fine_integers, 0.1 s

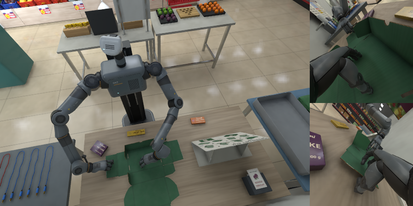R 531 -280 792, 11 28 -96, 1 96 28, 27, tips 18 17 108, 27 76 109, 6 44 75, -13 40 67. L 571 19 796, 3 -3 -100, 2 100 -3, 96, tips 17 12 122, 29 -106 123, 6 -107 125, -18 -107 121. Base. Camera 846 36 1975, -54 12 -83, 26 96 -4
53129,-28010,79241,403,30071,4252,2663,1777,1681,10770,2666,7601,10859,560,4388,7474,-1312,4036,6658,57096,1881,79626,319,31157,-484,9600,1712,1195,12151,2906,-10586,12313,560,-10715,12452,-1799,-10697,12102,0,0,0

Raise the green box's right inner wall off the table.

53449,-26713,79127,417,30105,4225,2662,1780,1660,10768,2691,7567,10928,560,4390,7484,-1318,4035,6667,56812,2359,77414,311,31394,-28,8687,1821,798,12263,2916,-10592,12310,560,-9625,12708,-1799,-10703,12098,0,0,0
